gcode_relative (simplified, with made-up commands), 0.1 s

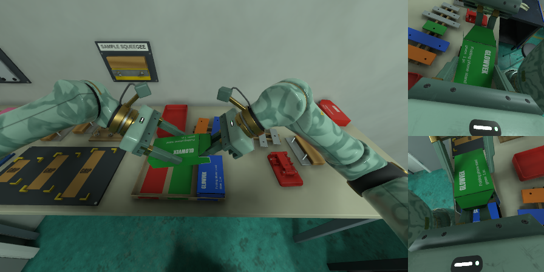R 440 3 956, 0 72 -69, 100 0 -1, 14. L 441 70 968, 1 -78 -63, -100 -1 -1, 76. Base. Camera 210 2 1238, 71 1 -71, 1 -100 0

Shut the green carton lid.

T1 G91 G1 X-0.2 Y-14.3 Z3.9 A-6.2 B0.0 C0.0 S13.9
T2 G91 G1 X0.0 Y0.0 Z0.0 A0.0 B0.0 C0.0 S66.8
